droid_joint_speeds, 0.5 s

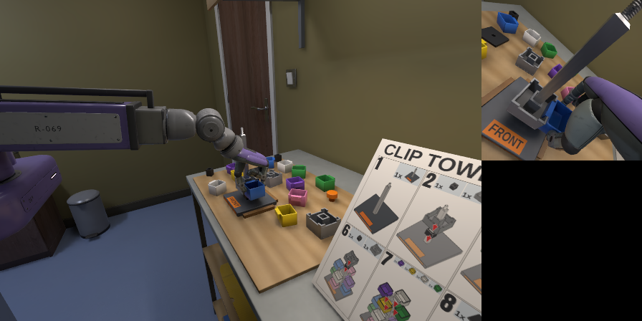R joints 9 82 36 9 -46 -15, 666 -61 89, 0 1 -100, 100 3 0, 25, tips 14 16 122, 15 78 123, 7 32 70, -8 28 64, -17 31 56. Torso joints 702. Base. Camera 423 -634 395, 32 88 -34, 92 -37 -10

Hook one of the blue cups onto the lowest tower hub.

[0.00, 0.05, -0.002, -0.01, -0.05, 0.01, 0.64, 0.000, -0.014, 0.000, 0.000, 0.016, 0.000, 0.000, 0.002, 0.008, 0.001, 0.001, 0.007, -0.001, -0.001, 0.008, 0.000, 0.000, 0.000, 0.000]
